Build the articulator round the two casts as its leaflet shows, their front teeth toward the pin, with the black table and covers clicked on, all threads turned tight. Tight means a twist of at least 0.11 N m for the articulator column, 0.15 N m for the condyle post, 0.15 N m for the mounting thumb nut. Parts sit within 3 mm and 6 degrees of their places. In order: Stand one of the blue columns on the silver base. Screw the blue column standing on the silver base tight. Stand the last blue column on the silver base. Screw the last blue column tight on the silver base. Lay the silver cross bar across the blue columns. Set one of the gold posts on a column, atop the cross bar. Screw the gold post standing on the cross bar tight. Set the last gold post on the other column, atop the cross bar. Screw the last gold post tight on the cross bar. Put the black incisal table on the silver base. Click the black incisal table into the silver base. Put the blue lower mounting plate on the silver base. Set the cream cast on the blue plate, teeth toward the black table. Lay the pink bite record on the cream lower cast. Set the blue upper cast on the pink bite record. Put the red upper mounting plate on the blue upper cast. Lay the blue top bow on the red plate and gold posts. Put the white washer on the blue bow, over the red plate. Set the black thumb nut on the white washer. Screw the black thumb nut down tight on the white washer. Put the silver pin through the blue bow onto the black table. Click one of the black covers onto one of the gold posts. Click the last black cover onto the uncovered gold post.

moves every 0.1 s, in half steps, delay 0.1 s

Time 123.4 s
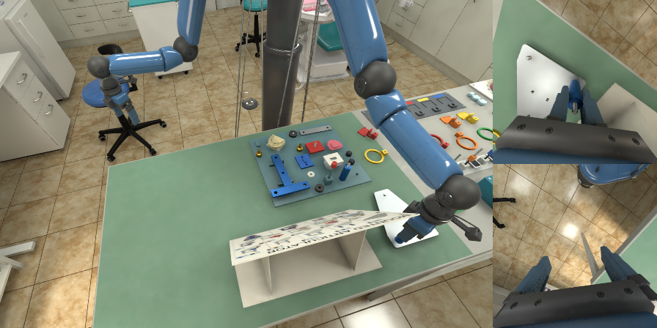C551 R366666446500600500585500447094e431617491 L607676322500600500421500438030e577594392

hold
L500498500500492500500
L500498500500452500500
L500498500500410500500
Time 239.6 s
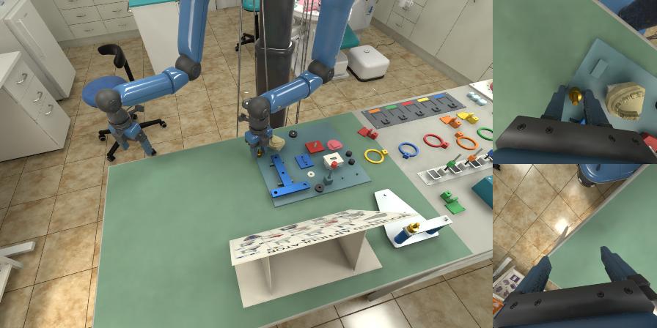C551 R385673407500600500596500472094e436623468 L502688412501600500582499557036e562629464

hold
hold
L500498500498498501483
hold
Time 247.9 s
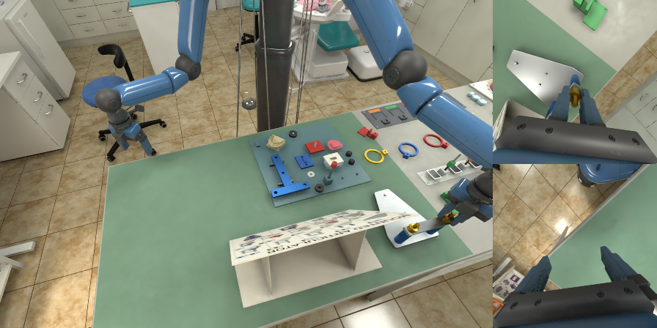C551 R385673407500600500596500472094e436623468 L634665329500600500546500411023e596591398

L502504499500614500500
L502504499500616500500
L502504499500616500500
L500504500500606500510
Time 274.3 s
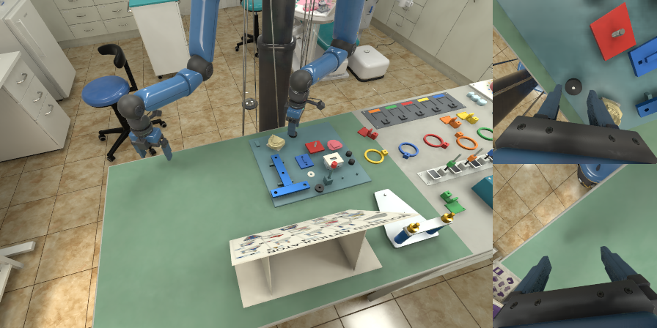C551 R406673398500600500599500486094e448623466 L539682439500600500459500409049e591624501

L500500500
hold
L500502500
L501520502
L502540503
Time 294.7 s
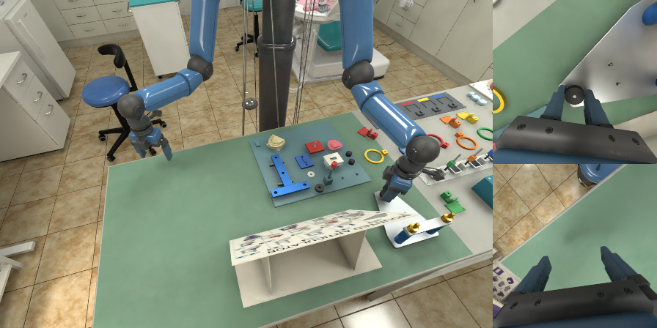C551 R406673398500600500599500486094e448623466 L611685361500600500458500409045e586618437

hold
L499502503
L501494502
L500480500
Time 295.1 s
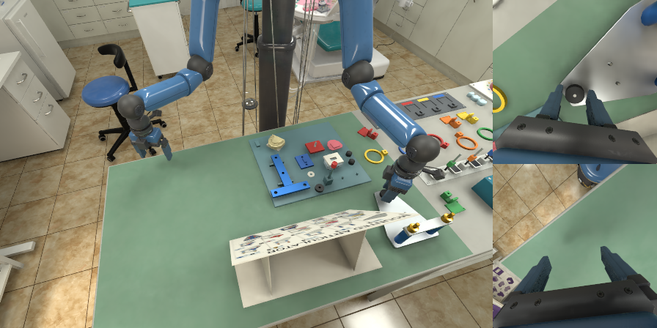C551 R406673398500600500599500486094e448623466 L611685362500600500458500409045e586618437

L498464501
L499454503
L494460512500504500522
L481480528500510500500
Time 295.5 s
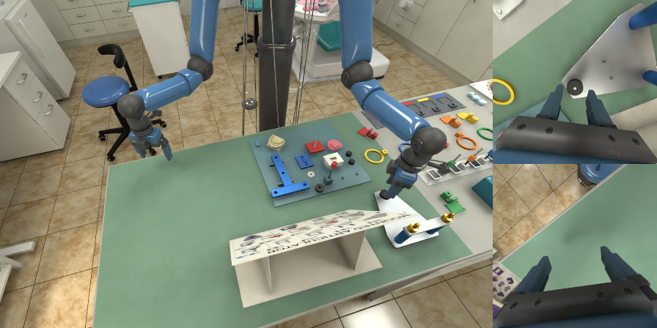C551 R406673398500600500599500486094e448623466 L611676363500600500457500410045e585619439

L462496551500518500500
L444500573500528500500
L426500586503534501500
L416500585503536501500
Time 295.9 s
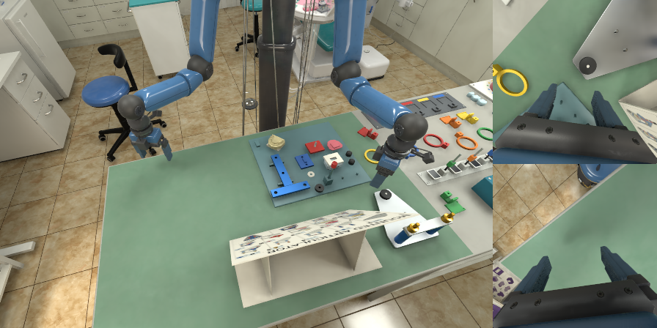C551 R406673398500600500599500486094e448623466 L599676377500600500441500419067e578626454

L408502578500538500500
L404502572500538500500
L400502562501538502500
L394502554501538502500
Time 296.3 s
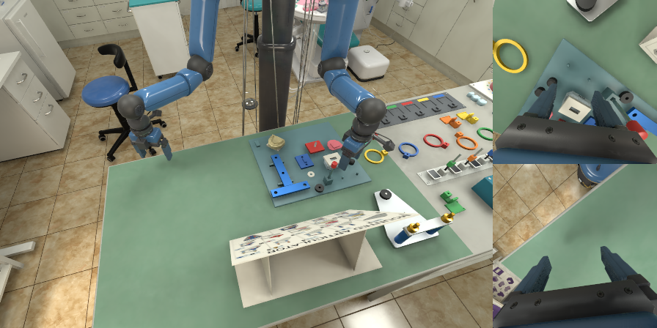C551 R406673399500600500599500486094e448623466 L580676391501600500422500437067e573629468

L390502545501538502500
L387502537501536502500
L400504528501530502500
L423510519501524502500
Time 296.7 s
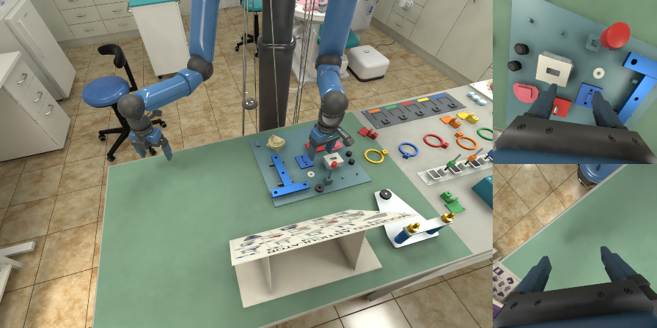C551 R406673399500600500599500486094e448623466 L554676401501600500407501463067e572629478

L451518510501516502500
L477524502
L494520499
L500508500
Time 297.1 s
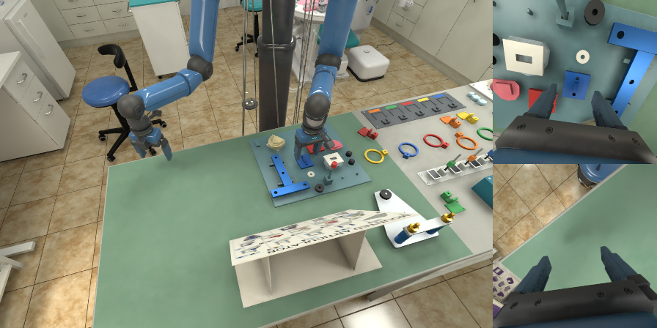C551 R406673398500600500599500486094e448623466 L547680402501600500405501470067e572629478

hold
hold
hold
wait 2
L497498499
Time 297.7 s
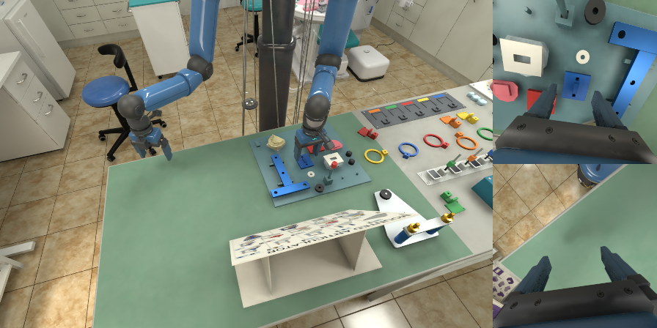C551 R406673398500600500599500486094e448623466 L547680402500600500405500470067e572629478

hold
L500500500
hold
L500502500
L500514500
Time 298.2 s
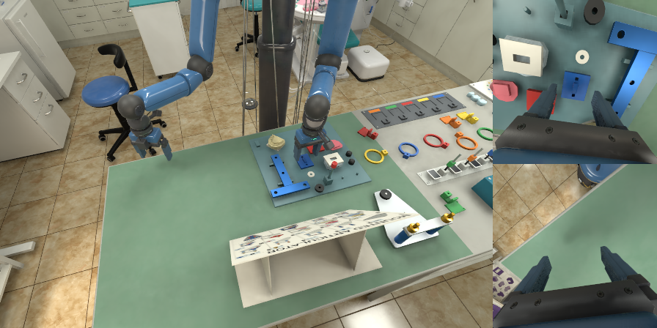C551 R406673398500600500599500486094e448623466 L547680402500600500405500470067e572629478

L500526500
L500532500500502500500
L500532500
L500522500
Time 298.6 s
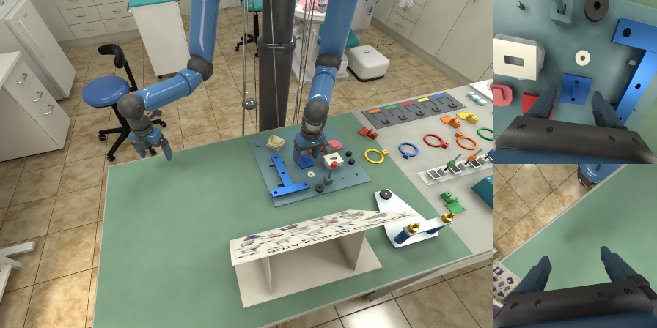C551 R406673398500600500599500486094e448623466 L547685402500600500405500470067e572629478

L500512500
hold
L501500502
L501498502500500500483
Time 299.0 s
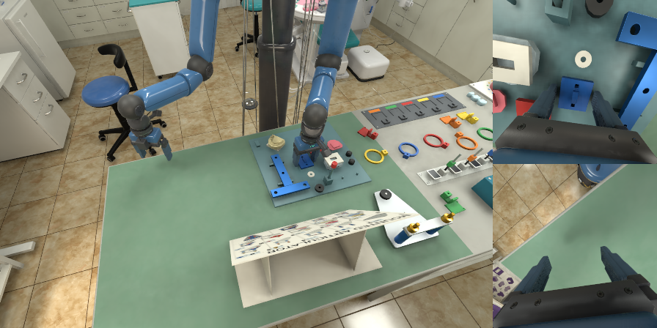C551 R406673398500600500599500486094e448623466 L547689402500600500404500470067e572629478

L500500500
hold
hold
hold
hold
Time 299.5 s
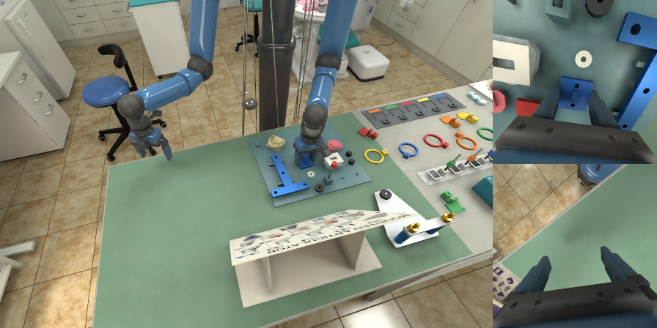C551 R406673398500600500599500486094e448623466 L547689402500600500404500470053e572629478

L500498500500500500495
L500494500
L500488500
L501474502
L501464502
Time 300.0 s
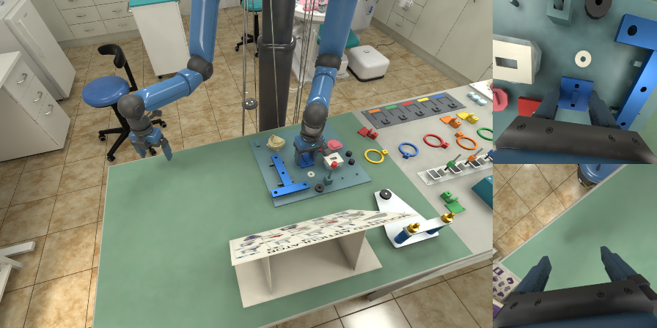C551 R406673398500600500599500486094e448623466 L547686402500600500404500470053e572629478

L500474500
hold
hold
hold
L509484496500494500500
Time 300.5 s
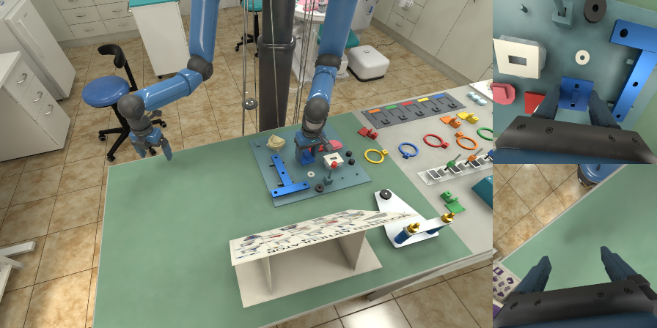C551 R406673398500600500599500486094e448623466 L547683402500600500404500470053e572629478

L525464490500488500500
L556440478500472500500
L586424462500456500500
L603436448500448500500
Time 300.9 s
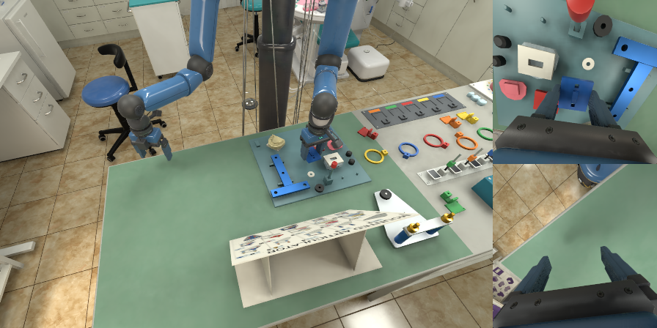C551 R406673399500600500599500486094e448623466 L556673398500600500411500455053e571629474

L609460439501442497500
L609482432501438497500
L605494427499438498500
L601498420499440498500
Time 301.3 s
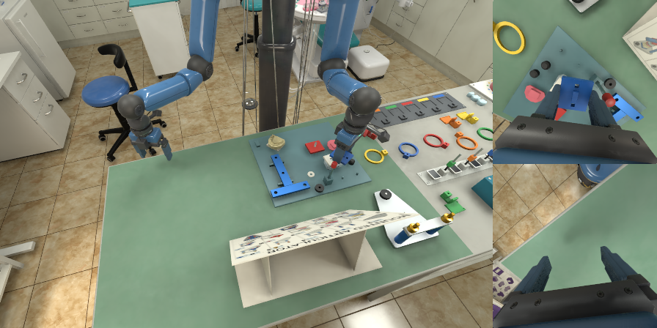C551 R406673398500600500599500486094e448623466 L580665385499600500439500421053e574627459

L594498415499438498500
L590500408500438500500
L584504403499440498500
L571518407499444498500
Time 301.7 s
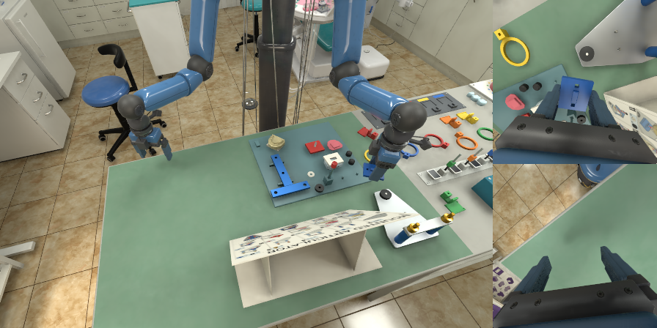C551 R406673399500600500599500486094e448623466 L600665366499600500481500402053e582619439

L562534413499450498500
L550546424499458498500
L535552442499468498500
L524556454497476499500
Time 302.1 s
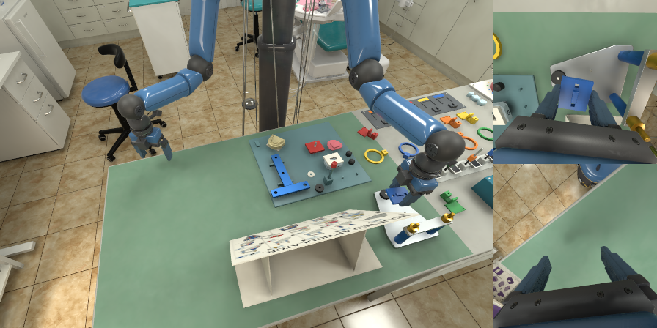C551 R406673398500600500599500486094e448623466 L612672350500600501514501401053e589610425

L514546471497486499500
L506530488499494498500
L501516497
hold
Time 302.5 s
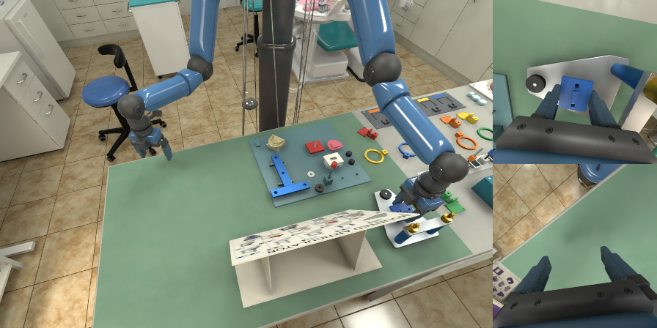C551 R406673398500600500599500486094e448623466 L616683343500600500526500403052e592601416

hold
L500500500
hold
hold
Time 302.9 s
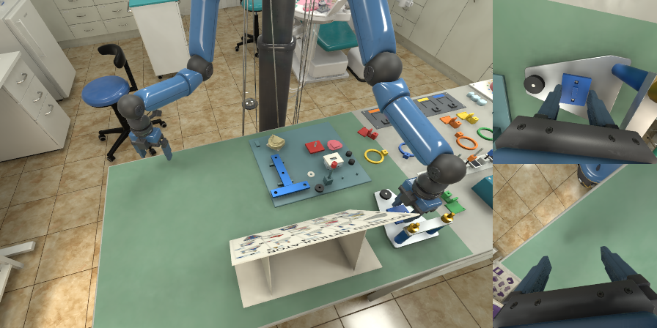C551 R406673398500600500599500486094e448623466 L616683343500600500526500403048e592601415

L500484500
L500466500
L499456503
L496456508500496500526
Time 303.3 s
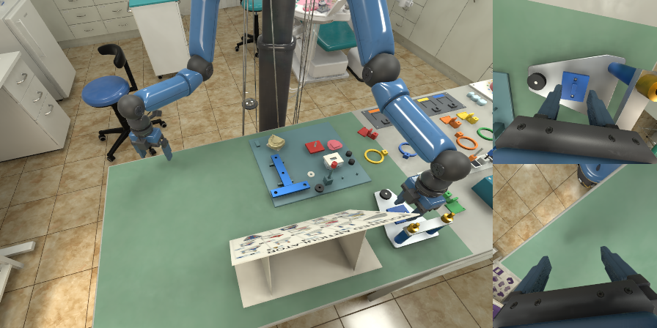C551 R406673398500600500599500486094e448623466 L616677343500600500526500403048e592603418

L484470526500486500500
L467490547500472500500
L448502573501456502500
L430502592501442502500
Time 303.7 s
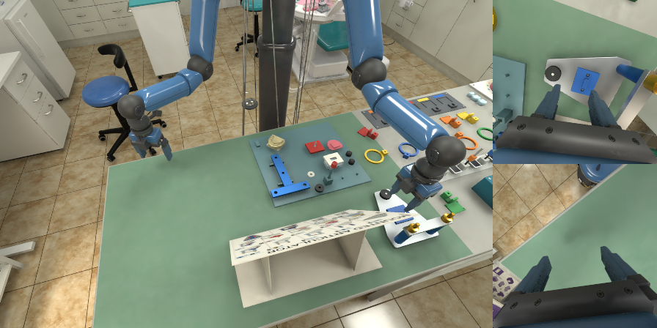C551 R406673398500600500599500486094e448623466 L611673350501600500541499409061e588610425

L421502601500436500500
L415502603502434499500
L412502598503434501500
L411502593501434502500
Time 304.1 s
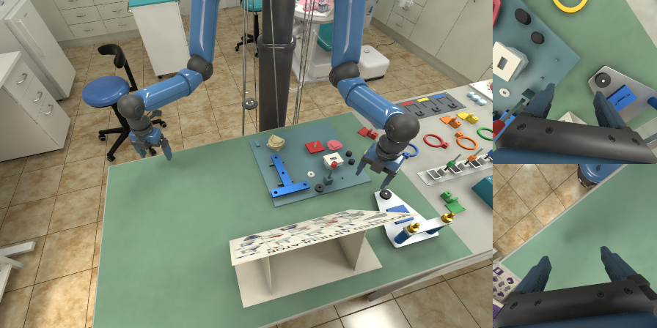C551 R406673399500600500599500486094e448623466 L590673374501600500582499443074e576625452

L410502592501432502500
L408502588501432502500
L403502584501434502500
L400502584501434502500
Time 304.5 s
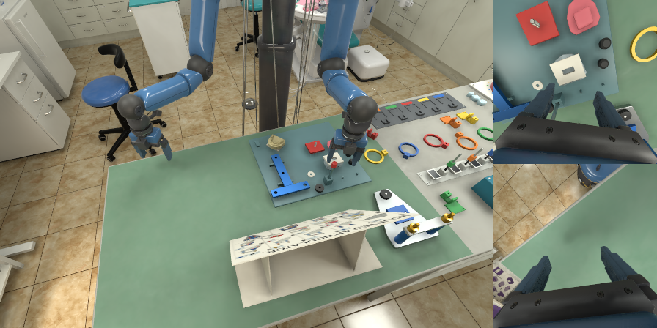C551 R406673398500600500599500486094e448623466 L570673393501600500600499491074e572629472

L399502580501434502500
L397502576501434502500
L392502572501434502500
L390502569501434502500
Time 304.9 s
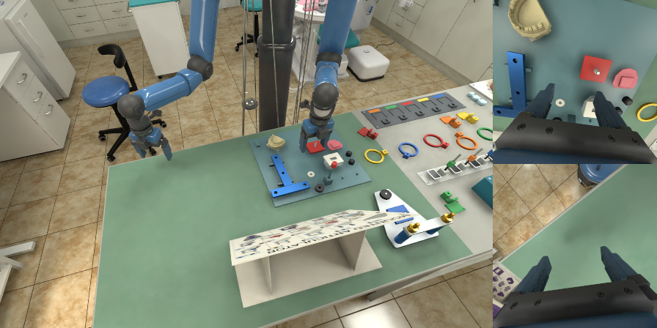C551 R406673399500600500599500486094e448623466 L547673410501600500592499540074e574629484

L390502566499434503500
L393502560499438503500
L411502547501450502500
L434502534501462502500
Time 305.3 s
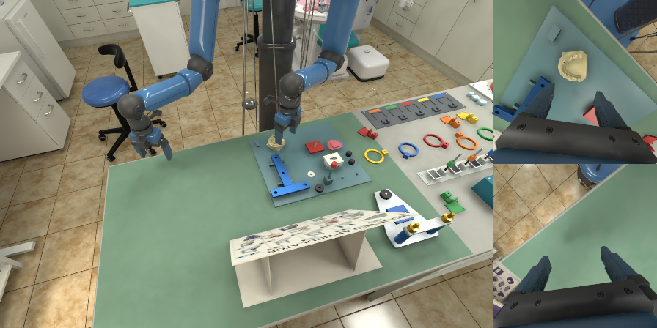C551 R406673399500600500599500486094e448623466 L525673423501600499565500576074e575629482

L464508518501478502500
L487512506
hold
hold
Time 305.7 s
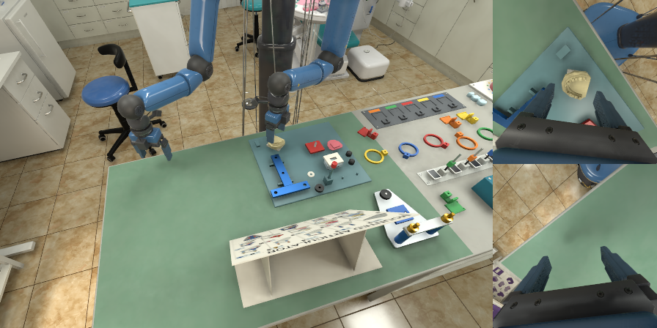C551 R406673398500600500599500486094e448623466 L520675425501600500557500582074e575629481

hold
hold
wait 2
L497500499
hold
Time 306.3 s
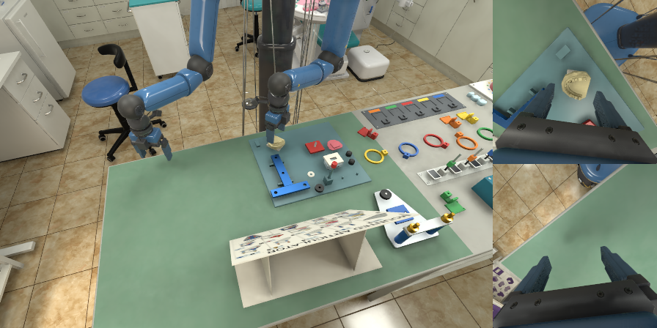C551 R406673398500600500599500486094e448623466 L520675425501600500557500582074e575629481

hold
hold
L503520501
L503542501501502502500
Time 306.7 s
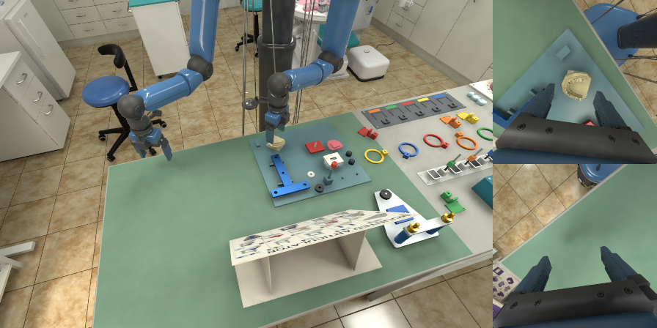C551 R406673398500600500599500486094e448623466 L519677425500600500557500582074e575629481

L503550501
L501546502
L500530500
L500514500
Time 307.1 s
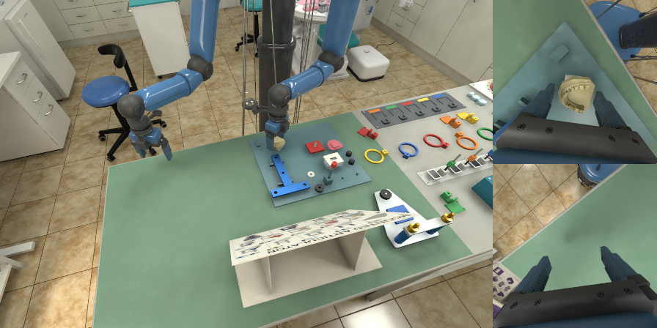C551 R406673398500600500599500486094e448623466 L520686425500600500558500581074e575629482

hold
hold
L500500500500500500483
hold
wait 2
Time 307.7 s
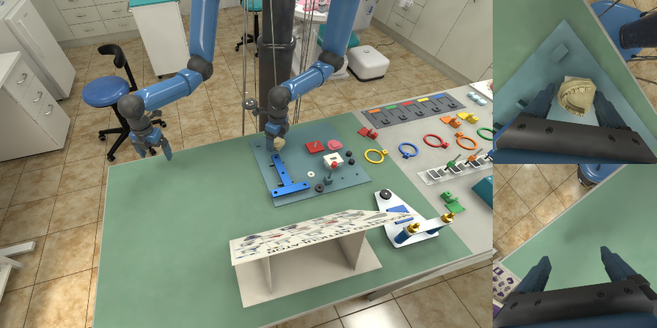C551 R406673398500600500599500486094e448623466 L520687425500600500558500581074e575629482

hold
hold
hold
L500494500498500501494
L500488500
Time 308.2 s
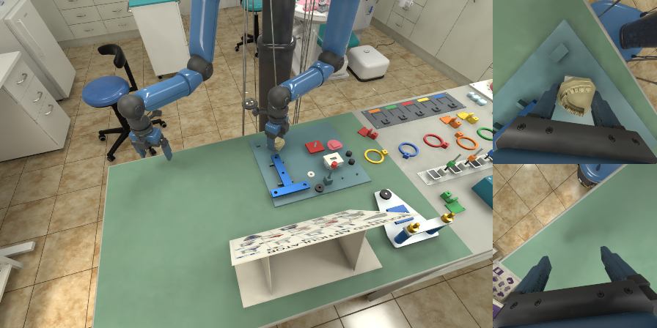C551 R406673398500600500599500486094e448623466 L520687425500600500558500581061e576629482

L500474500
L500462500
L500472500
hold
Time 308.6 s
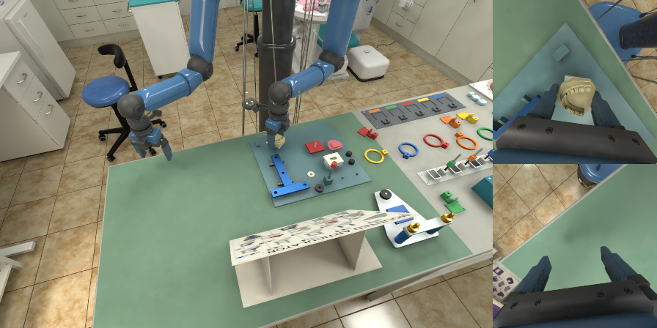C551 R406673398500600500599500486094e448623466 L520681425499600500558501581061e576629482

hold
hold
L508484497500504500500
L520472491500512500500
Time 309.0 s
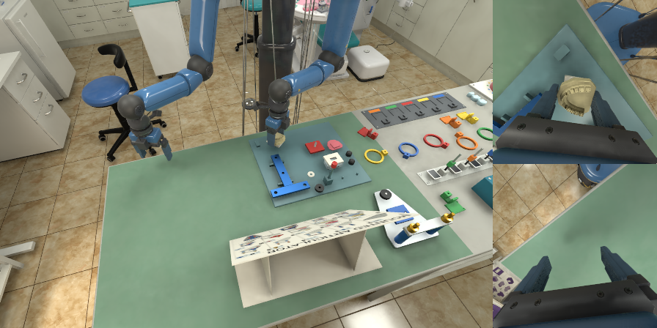C551 R406673398500600500599500486094e448623466 L520679424499600500559501581061e576629482

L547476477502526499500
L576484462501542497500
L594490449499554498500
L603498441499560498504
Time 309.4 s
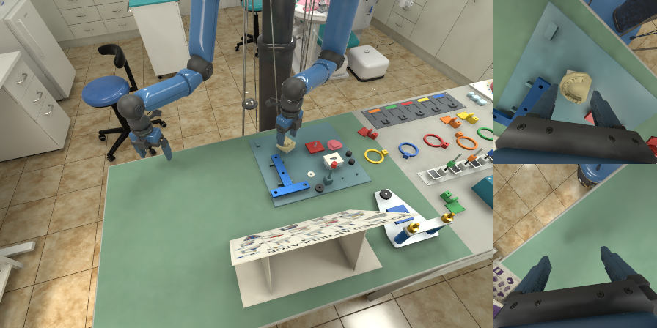C551 R406673399500600500599500486094e448623466 L535675417499600500580500560063e576629485

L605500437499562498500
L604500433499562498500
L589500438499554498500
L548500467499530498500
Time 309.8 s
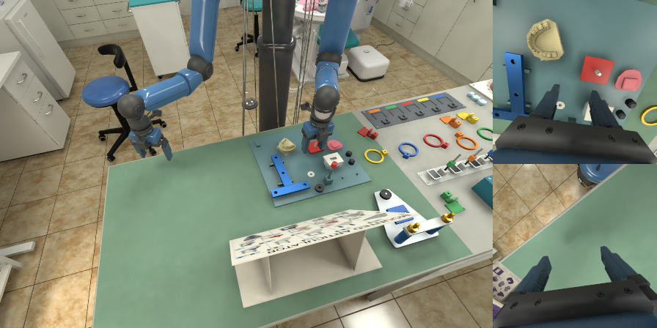C551 R406673398500600500599500486094e448623466 L557675403499600500598501519057e572629481

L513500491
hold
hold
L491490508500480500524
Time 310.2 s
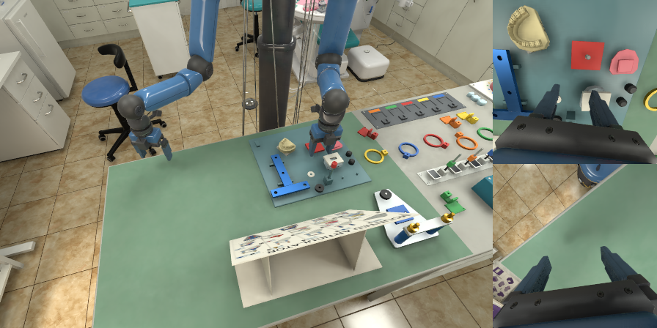C551 R406673399500600500599500486094e448623466 L559675402499600500599501515057e572629480

L481482515501458502500
L470488523500432500500
L460496530500410500500
L457500532500402500500
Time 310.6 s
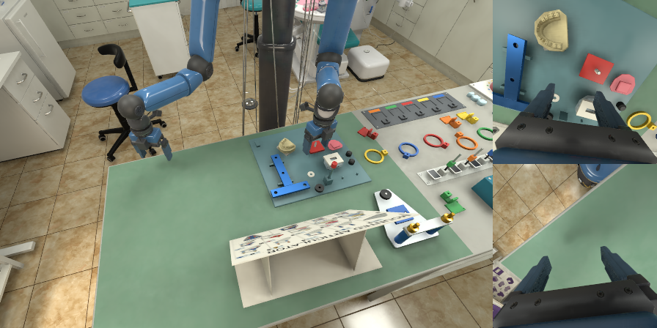C551 R406673398500600500599500486094e448623466 L553673407499600500580501560081e573629483

L457500532500402500500
L460500533501404502500
L458500531501404502500
L458500531501404502500
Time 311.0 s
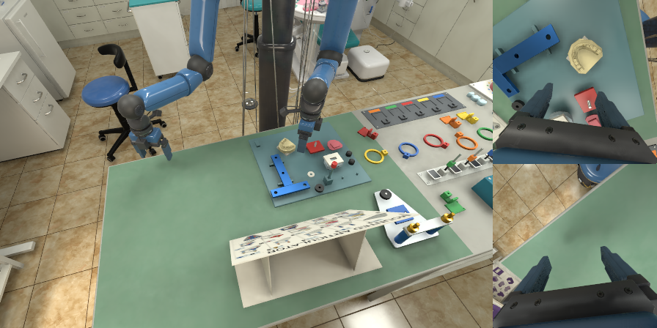C551 R406673399500600500599500486094e448623466 L543673414500600499518501598081e575629486

L458500531500404500500
L458500531500408500500
L462500529501412502500
L475504520501438502500
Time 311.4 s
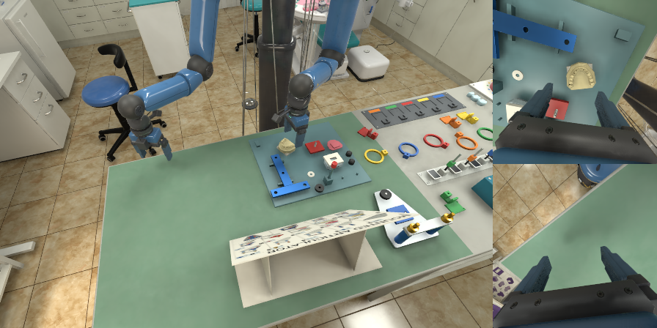C551 R406673398500600500599500486094e448623466 L534673421500600499449501586081e577629486

L490508510500472500500
L497508502500492500500
hold
L500500500
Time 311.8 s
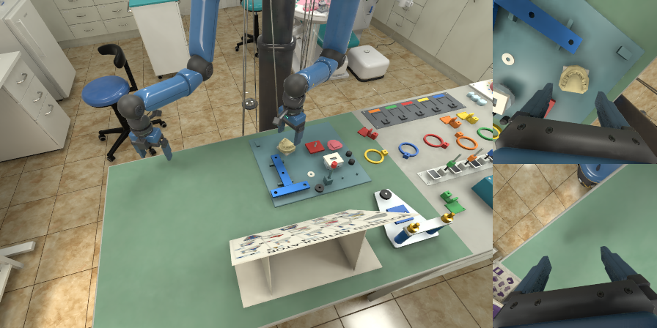C551 R406673398500600500599500486094e448623466 L532675422500600500439501579081e578629487

hold
hold
L502508499500498500500
L502522496
L502530496500498500500
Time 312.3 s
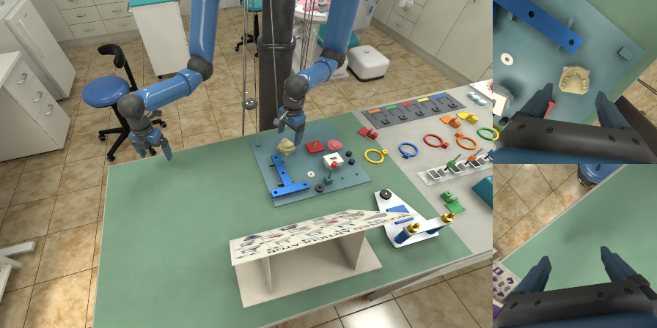C551 R406673399500600500599500486094e448623466 L533677421500600500438500578081e578629487

L502534499
L501534502
L498532501
L500526500
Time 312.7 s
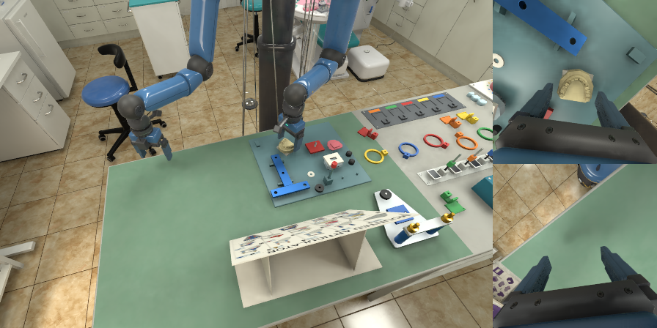C551 R406673398500600500599500486094e448623466 L533685421500600500438500578081e578629487

L500516500
hold
hold
L500500500500500500481
hold
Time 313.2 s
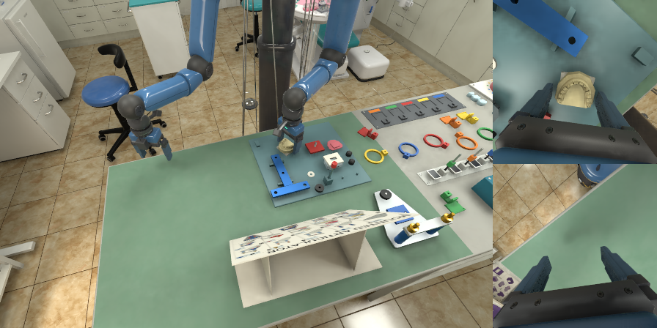C551 R406673398500600500599500486094e448623466 L533687421500600500438500578081e578629487

hold
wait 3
L500500500500500500492
L500496500
L500490500
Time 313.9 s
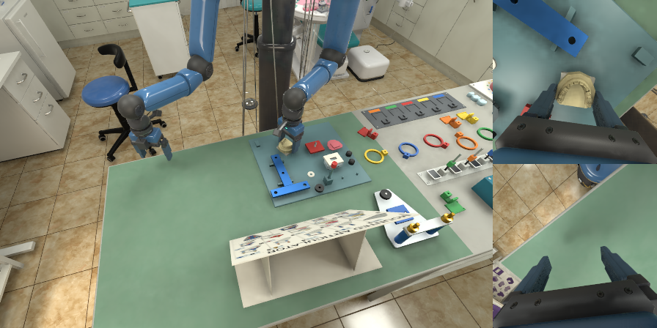C551 R406673398500600500599500486094e448623466 L533687421500600500438500578067e578629487

L500478500
L500464500
L501468502
hold
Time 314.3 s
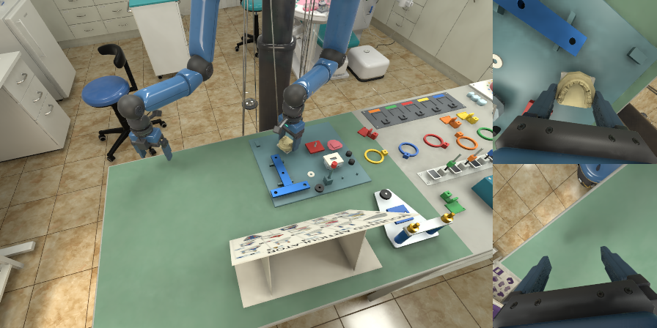C551 R406673398500600500599500486094e448623466 L533681421500600500438500578067e578629487

hold
L508484494500504500500
L521470488500512500500
L549474473500526500500
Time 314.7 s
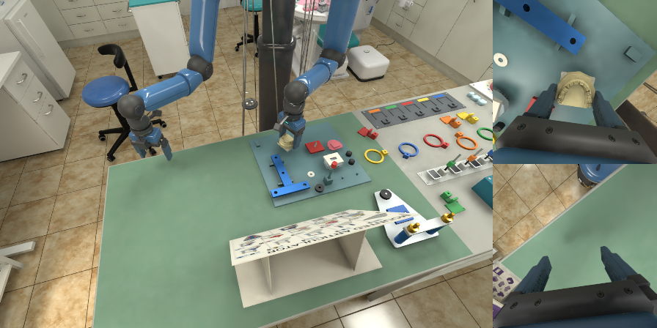C551 R406673398500600500599500486094e448623466 L534678420500600500440500580067e577629487

L577484456500542500500
L595492441500552500500
L603496431499558498500
L604500428499560498500
